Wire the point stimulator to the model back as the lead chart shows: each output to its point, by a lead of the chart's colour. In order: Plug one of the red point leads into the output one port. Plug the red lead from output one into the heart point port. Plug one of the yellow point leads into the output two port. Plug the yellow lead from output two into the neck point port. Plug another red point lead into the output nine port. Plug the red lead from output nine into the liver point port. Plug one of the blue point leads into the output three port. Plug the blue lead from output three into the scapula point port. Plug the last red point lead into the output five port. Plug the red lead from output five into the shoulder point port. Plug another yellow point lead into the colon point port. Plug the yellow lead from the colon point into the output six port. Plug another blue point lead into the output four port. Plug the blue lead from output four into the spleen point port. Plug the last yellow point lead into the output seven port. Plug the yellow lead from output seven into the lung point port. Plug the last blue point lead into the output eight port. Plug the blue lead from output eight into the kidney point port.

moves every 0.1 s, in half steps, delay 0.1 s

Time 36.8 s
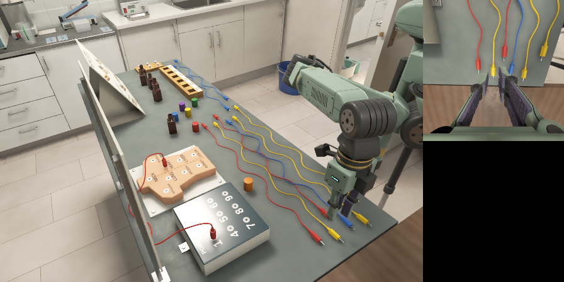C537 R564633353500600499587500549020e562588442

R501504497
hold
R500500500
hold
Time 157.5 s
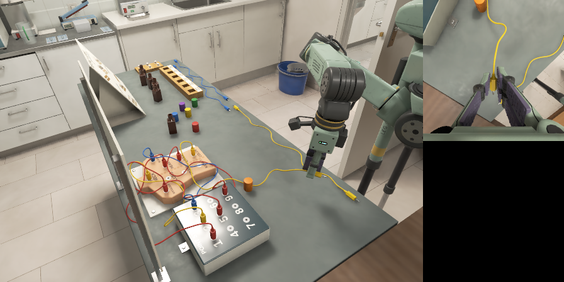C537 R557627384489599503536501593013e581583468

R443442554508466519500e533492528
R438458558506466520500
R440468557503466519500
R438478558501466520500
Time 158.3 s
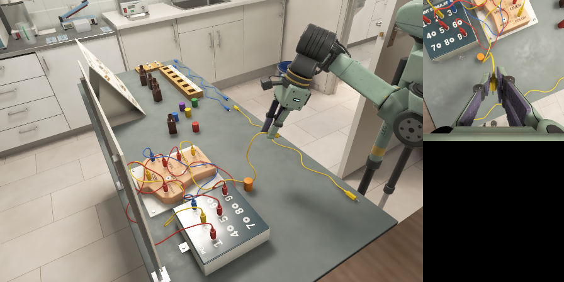C537 R533612407463593495488501599013e593591482

R440490544497468520500
R433488532494468519500
R429488516494466519500
R426490494494466519500
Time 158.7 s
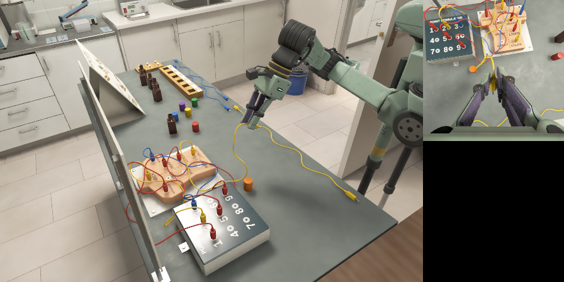C537 R520610415454587482465500594013e596602487

R428490475492466518500
R432490457490466519500
R436490448489468517500
R439492442489466517500
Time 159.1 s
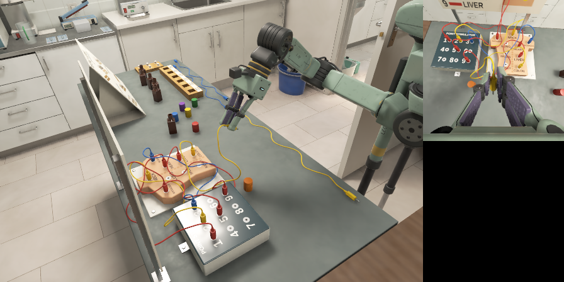C537 R505608409449579465443500582013e590609484

R441492441488466516500
R441492441487468514500
R440492439485466515500
R436492437485466515500
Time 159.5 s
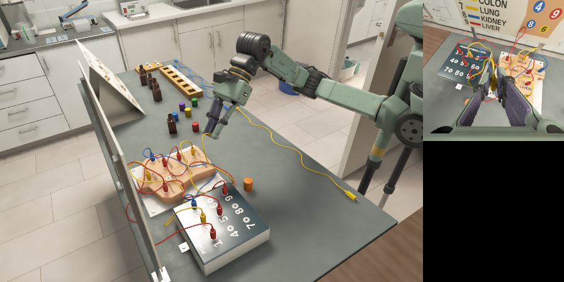C537 R492606398452570447425499567013e580615477

R436494437484466513500
R439494433483466511500
R452500428481468510500
R488512423482468509500
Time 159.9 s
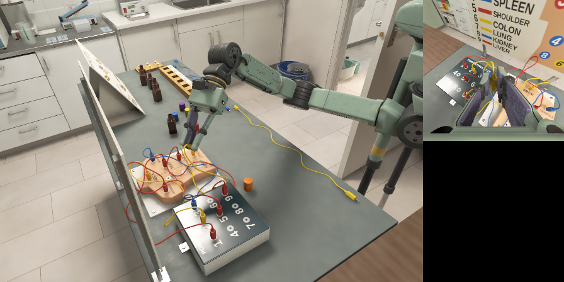C537 R479605385463560429411499546013e569619465

R516518428484472509500
R517512457489482506500
hold
hold
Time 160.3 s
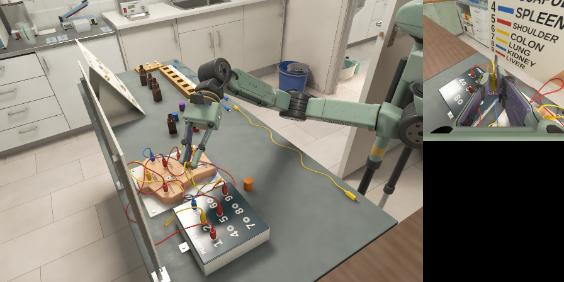C537 R481608373473551419405498531013e565626457

hold
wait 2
R502500499e509478518
Re516456530
Re519440531
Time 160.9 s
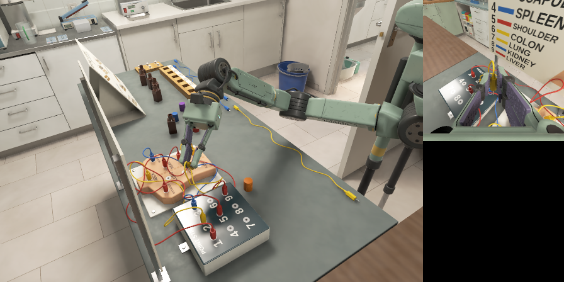C537 R481608373473551419405498531013e565625459

hold
Re523428526
Re530414534
hold
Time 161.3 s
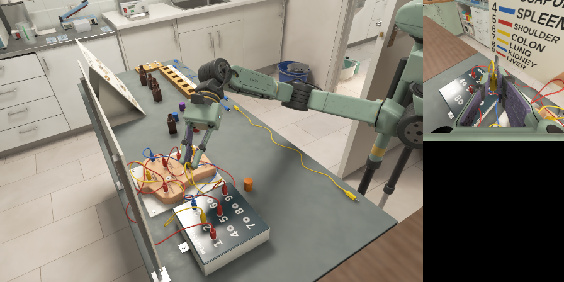C537 R481608372473551418405498530013e568615463

hold
R497502499
hold
hold
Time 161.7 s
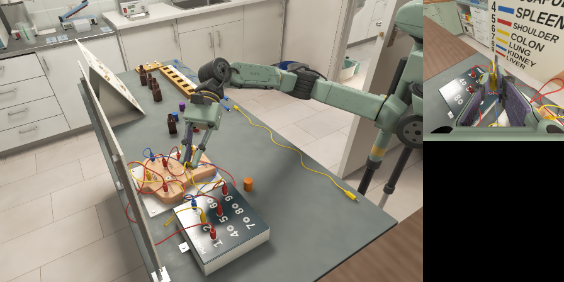C537 R481608373473551419405498531013e570609466

hold
R529530487494488501500
R556560477488476502500
R550584480486474503500
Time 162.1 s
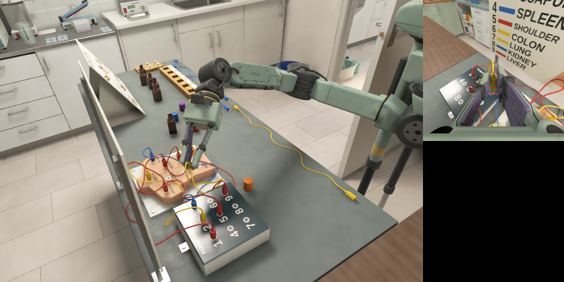C537 R483609372475550417404498528013e571611466

R530586488488480502500
R514572497494488501500
R505550502
R501524502
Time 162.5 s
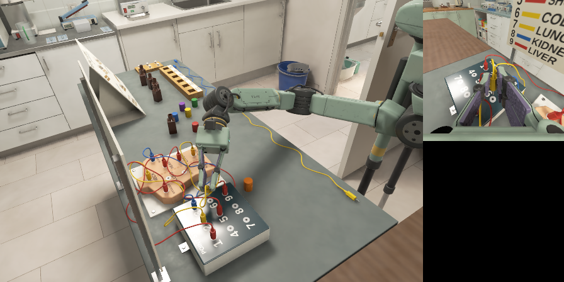C537 R490626369486543411401498515013e572628468

R500512500
R501506497
R501506497
hold
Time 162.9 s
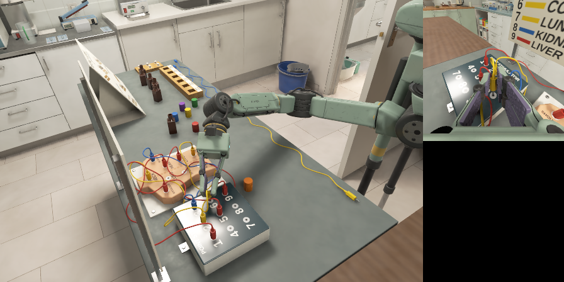C537 R490629369486543411401498514013e573630468

hold
hold
R499506498
R498512496
R498516496
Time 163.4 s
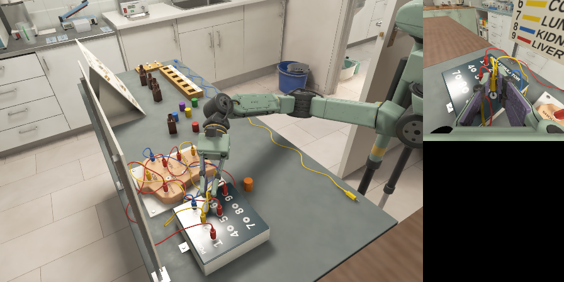C537 R490630369486543411401498514013e573630468

R498514496
R501508502
R502502508
R501502515
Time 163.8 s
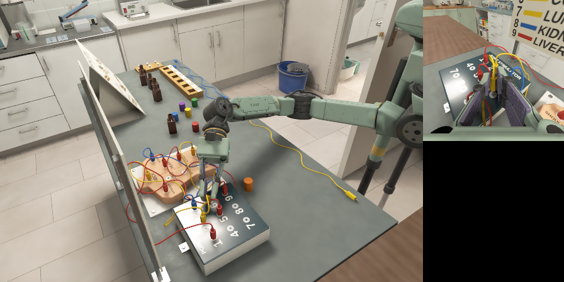C537 R490632369486543411401498514013e573632468

R502502517500500500500
R502502517
R501504515
R501506511
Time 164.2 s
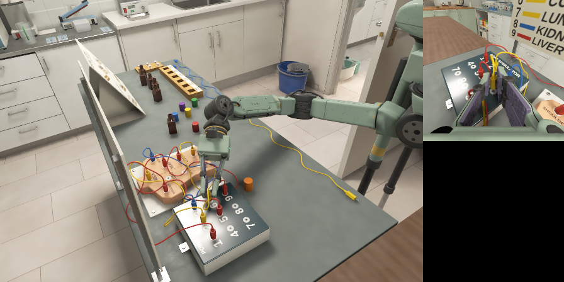C537 R490632371486542410401498514014e574632469

R500506504
hold
hold
hold
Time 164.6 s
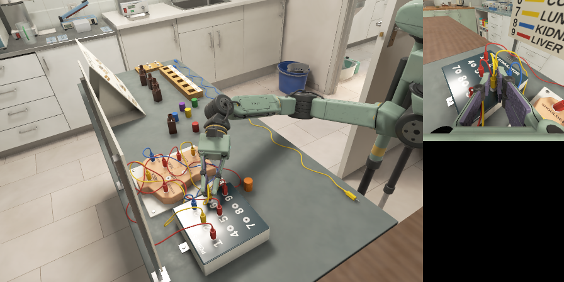C537 R490632372486542410401498514013e574632470

R500508500500500500494
R501512502497500499500
R501518502
R500522500
R500522500
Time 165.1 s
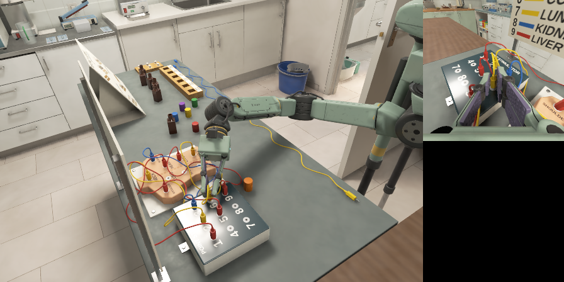C537 R490633373486540410401498515013e575634470

R499526498504498500500
R499524498510498497500
R499516498510500497500
R499510498505500497500
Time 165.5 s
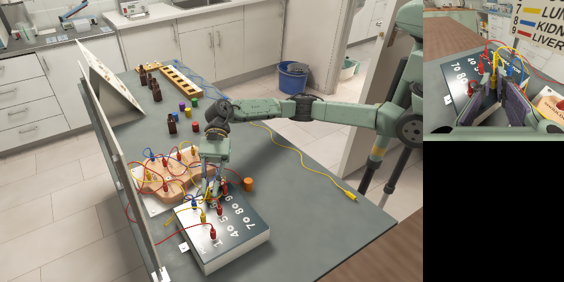C537 R490635372486541410401497514012e575635469

R500504500499500498500
R500502500497500499500
hold
R500500500
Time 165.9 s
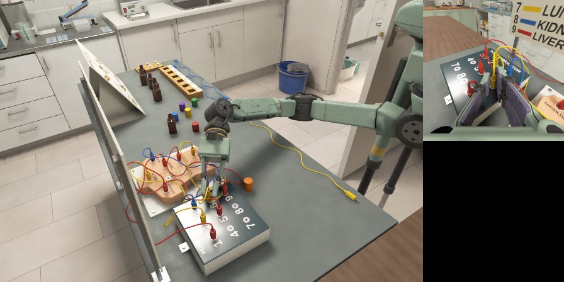C537 R490635372486541410401498514012e575635469

hold
hold
R500500500500500500510
R500500500500500500508
hold
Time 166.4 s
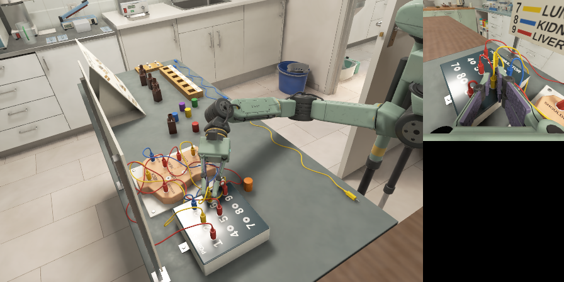C537 R490635372486541410401498514014e575635469

hold
R502494512
R506484536
R508472561500504500500e527482533
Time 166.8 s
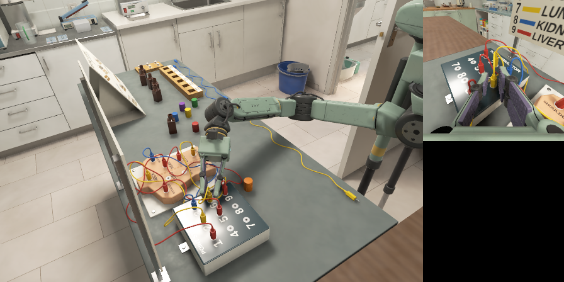C537 R491634374486541410401498514020e575635470

R511462580504508498500
R513456584508516498500
R513458575514524497500
R508460570518532495500
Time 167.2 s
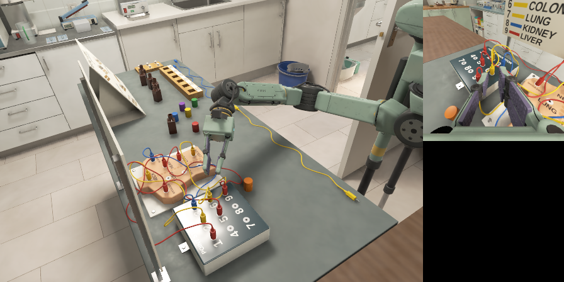C537 R493626390479545413403498522020e582629478

R507462564519536492500
R507468560517534493500
R509470559516534491500
R507474560516534491500
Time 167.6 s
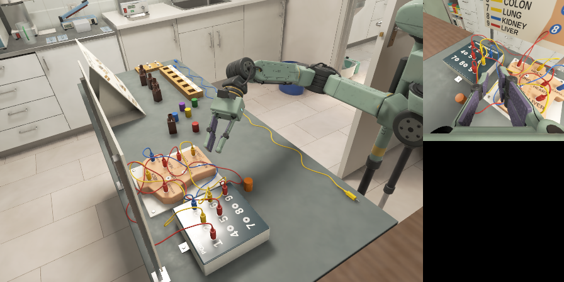C537 R495619403462556427411498545020e593615487

R507478560517536489500
R506486558514536488500
R506492558514534488500
R504498559514534488500
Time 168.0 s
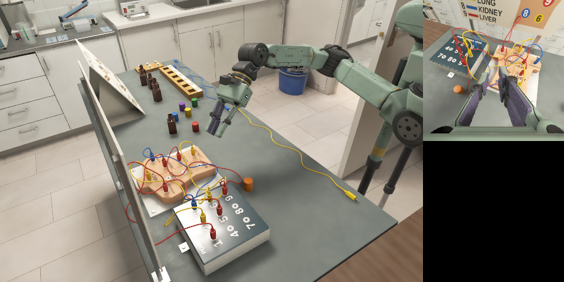C537 R496615415450567445425499567020e602600490

R505500556511536487500
R505506556510536485500
R505510556510534485500e517464493
R504510557510536485500e509480495
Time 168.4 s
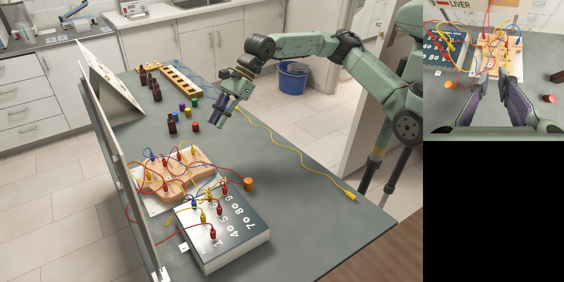C537 R497616427445576464445499583020e609588490

R504512554508536485500e499496498
R504512554508536485500e495494496
R504512554507536483500e489502497
R503512553505536484500e488500495
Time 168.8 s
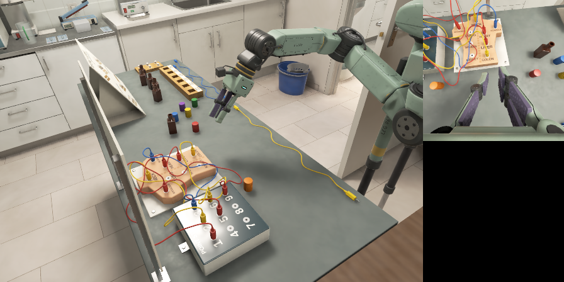C537 R498618439447583482467499595020e610586489

R503512553505536484500e490496494
R504512554503536485500e486502494
R504512554502536483500e484504495
R504514557500536484500
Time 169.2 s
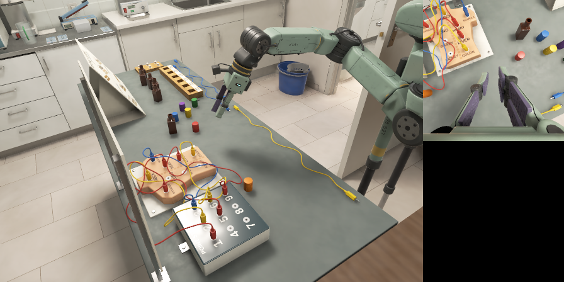C537 R499620450455589497493500600020e608586488

R504512557500536484500
R504512559500536484500
R505512556499536485500e481510494
R506514558496536484500e478522498
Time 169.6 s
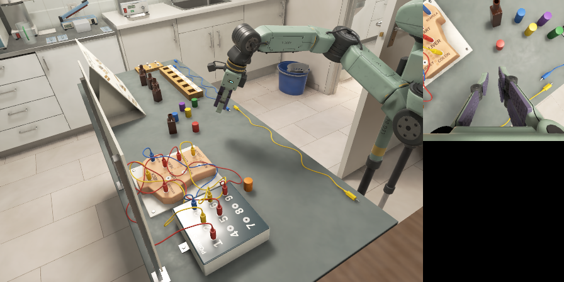C537 R500623462466594507519499598020e605585487

R504514559494536485500e482516496
R505514563495536487500
R505514563495536487500
R506514565495538487500
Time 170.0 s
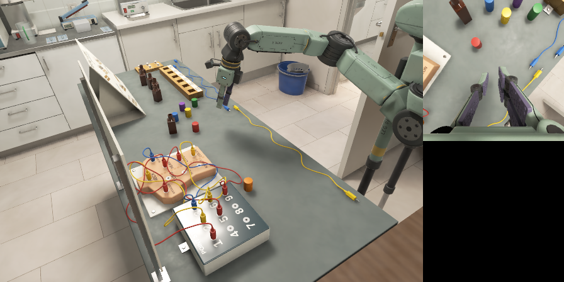C537 R501626474478597510543500590020e601588486

R507514567493538488500
R507514567492536489500
R508516570492536489500
R508518573492536489500
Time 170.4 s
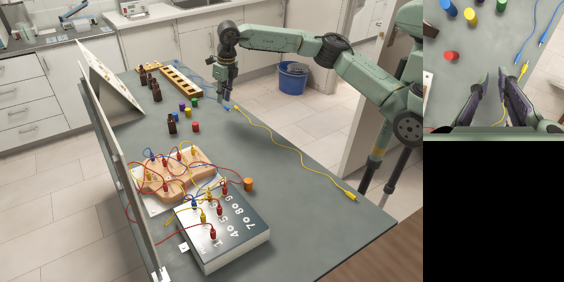C537 R503629489490599508566500575020e598589484

R507518576491538491500e475506486
R507516580491536491500
R508508582492534493500
R506508565493526495500
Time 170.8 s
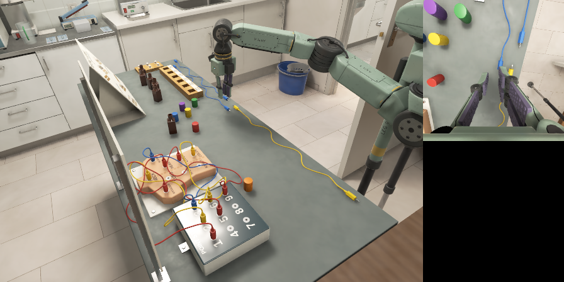C537 R504632505498600502583500556020e592591481

R503506530
R501506506
R502504499503500501500
R502504499
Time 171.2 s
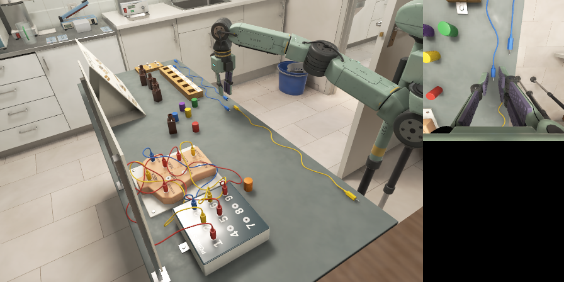C537 R505633511500600500587500549020e587593478

hold
hold
R499526498500502500500
R500552496
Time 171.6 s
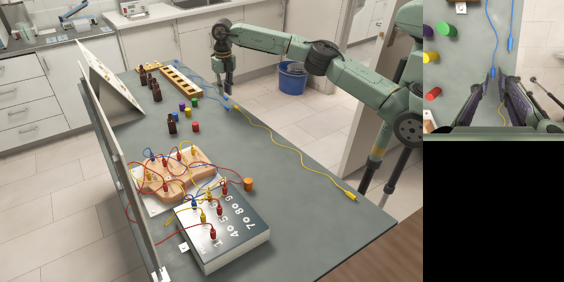C537 R505634511499600501587500548020e588593479

R501566497499502498500
R499560498
R499548498
R500534500
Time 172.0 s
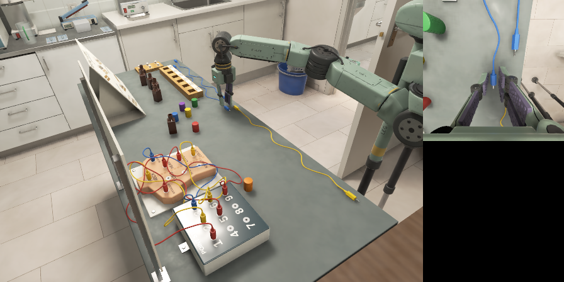C537 R505647510500600500588500547020e590598482

R501518502
R500508500
hold
hold
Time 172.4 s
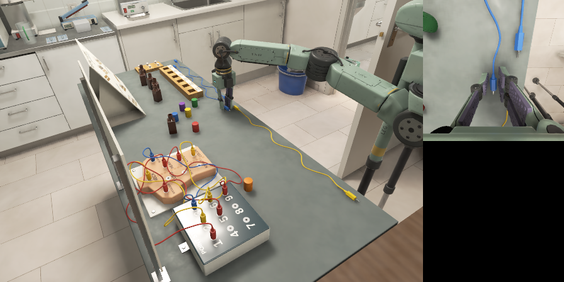C537 R505650510500600500588500547020e591600483

R500502500500500500491
hold
hold
hold
R502484495500498500500
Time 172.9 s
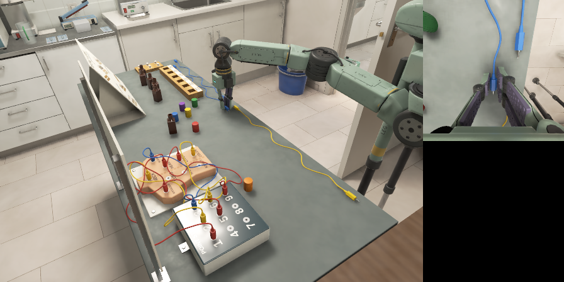C537 R505650510500600500588500547013e591600483

R501456486503494501500
R503424471507488505500
R505408454511480508500
R506404440512474509500
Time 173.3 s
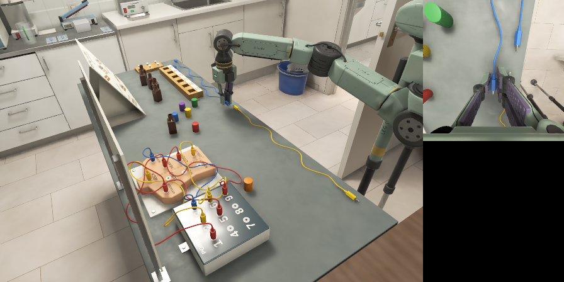C537 R506640506498600504585500553013e593596484

R508408430514472509500
R511420419515472510500
R514432404514470513500e538476511
R516452398512468514500e535494515
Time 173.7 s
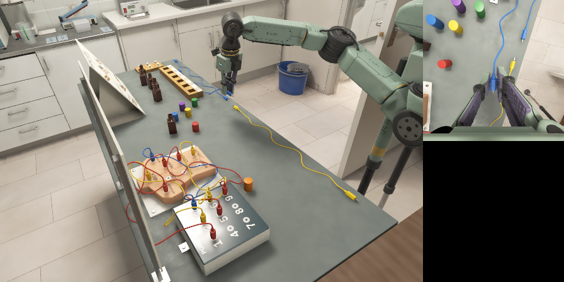C537 R508622490489598513573499569013e601584484

R517466393513468516500e534492513
R521480387511466517500e525504514
R521488387511466517500e516520517
R520496389509466518500e509520513
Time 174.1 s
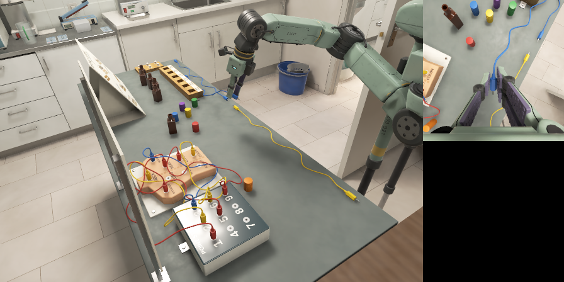C537 R511615468473595518555499584013e608582487

R521496387509466520500
R522494393506466520500
R522494393506466520500
R523496395504466520500
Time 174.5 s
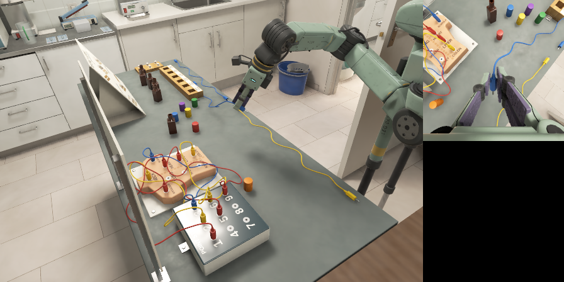C537 R516614445456588516533499594013e611585489

R524496392504466520500
R524496396502466521500
R523496395501466522500
R518496395500466521500
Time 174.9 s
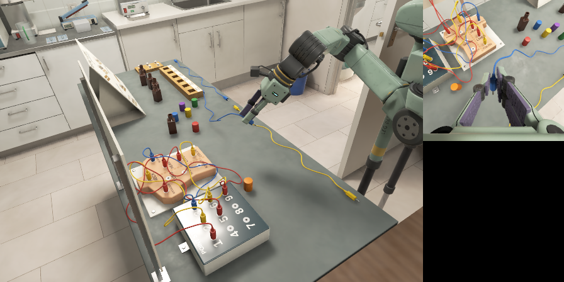C537 R521613423440580507510499600013e610585489

R511496394500466521500
R503496396498466522500
R494496396496464522500
R483496396494464522500
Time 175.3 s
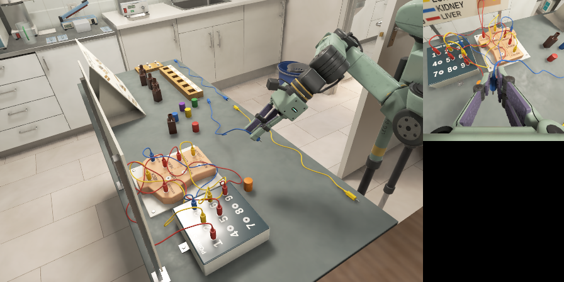C537 R523612401428569491486498599013e605587487

R473498399494466522500
R465498401493466520500
R458498400491464521500
R452498399489464522500
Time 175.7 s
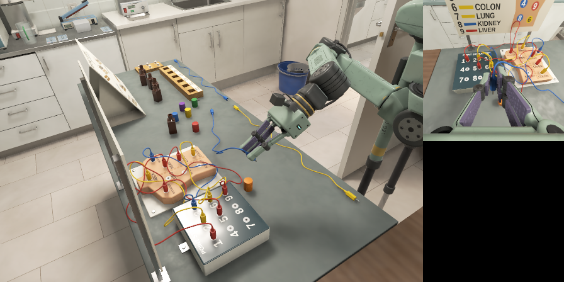C537 R517611380424557470462498592013e594592483

R451500401489466522500
R450508400488468520500
R453524405486470517500
R458546418488472516500e456572469
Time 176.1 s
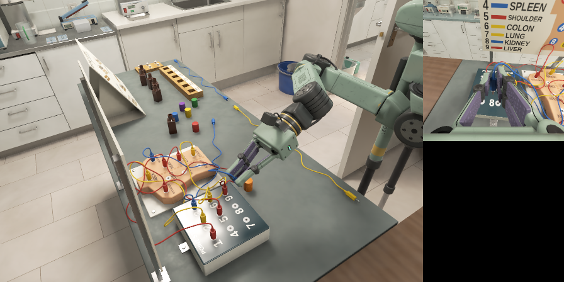C537 R507612359427544448441498581013e581602476

R470570444491478512500e473578480
R484576470493484508500e489576497
R493564490
R498538501
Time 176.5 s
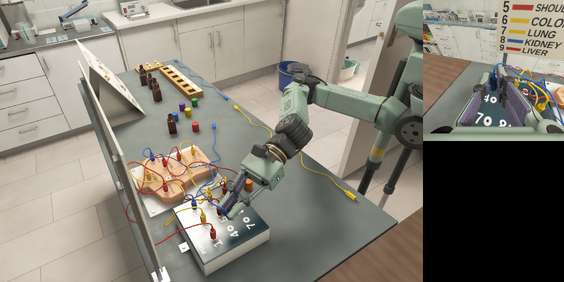C537 R502625348432535435430498572013e575617471

R499524503
R498512501
R497506499
R497504499
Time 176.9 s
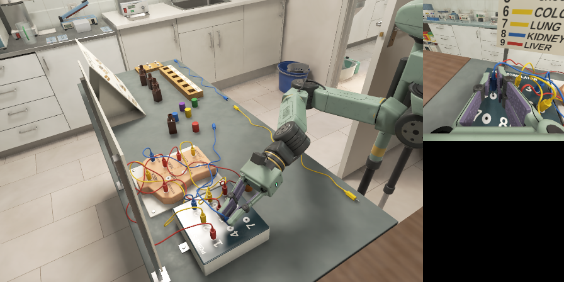C537 R502629348432535435430498572013e575622472

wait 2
R500500500
hold
R500504500
R498508501
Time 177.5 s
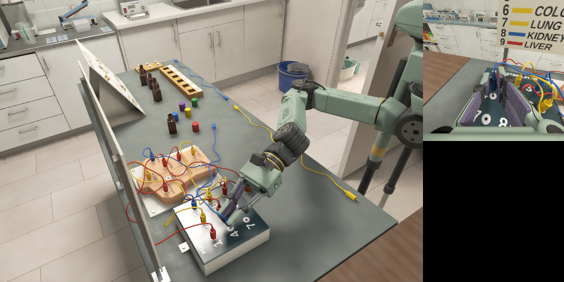C537 R502630348432535435430498572013e575622472

R497512499
R497514499
R500512500
R504506503
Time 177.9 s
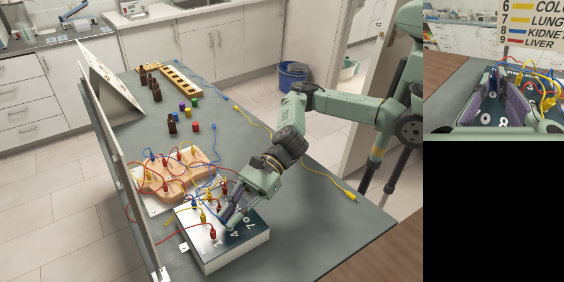C537 R501632348432535435430498572013e575624471

R507504508500500500500
R509504509
R510504510e509498509
R509506509e508494507
